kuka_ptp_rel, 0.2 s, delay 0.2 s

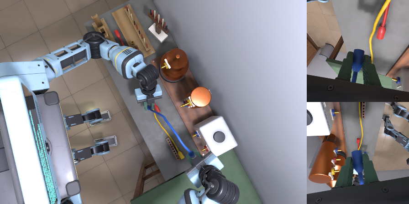R joints 121 29 -73 64 -69 105 109, 567 -169 1171, -14 36 -92, -91 -42 -2, 20. L joints 71 27 -48 102 -97 90 150, 457 52 943, -15 -56 -82, 99 -3 -15, 20. Torso joints 449. Camera 469 7 2004, 1 6 -100, 97 -26 0

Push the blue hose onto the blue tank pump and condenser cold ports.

R: PTP_REL {A1 -0.99, A2 0.96, A3 -0.70, A4 3.98, A5 -3.00, A6 -1.99, A7 -4.29}
R: GRIP(0.2)
L: PTP_REL {A1 2.73, A2 -1.29, A3 -2.41, A4 -0.59, A5 -2.75, A6 1.58, A7 -2.94}
L: GRIP(0.0)
